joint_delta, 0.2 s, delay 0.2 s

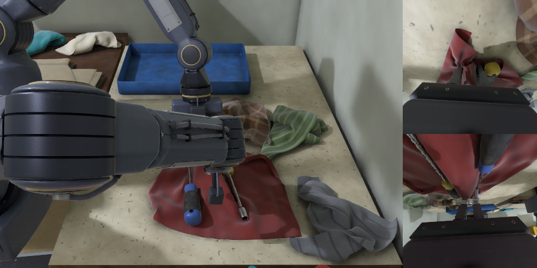R joints 30 56 40 97 -8 38 -90, 480 -41 71, -4 74 -68, -100 -5 0, 13. L joints -5 52 7 98 -10 31 -74, 477 33 16, -1 -34 -94, 100 -3 0, 32. Torso joints 489. Base. Camera 398 -712 611, 9 80 -59, 99 -11 0

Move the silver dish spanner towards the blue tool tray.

R526519524497513505477487 L500508497501498490500499
